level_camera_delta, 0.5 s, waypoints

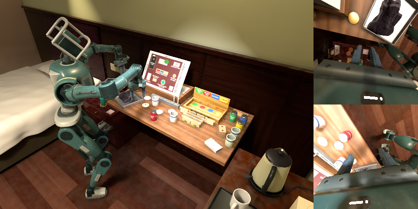R -126 744 1153, 0 100 0, -84 0 -54, 74. L -294 775 1592, 14 98 -11, -61 0 -79, 26. Base. Camera 1239, 0 57 82, 100 0 0

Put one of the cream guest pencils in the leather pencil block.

R500500499499500499500 L500499499500500501500 B506469500
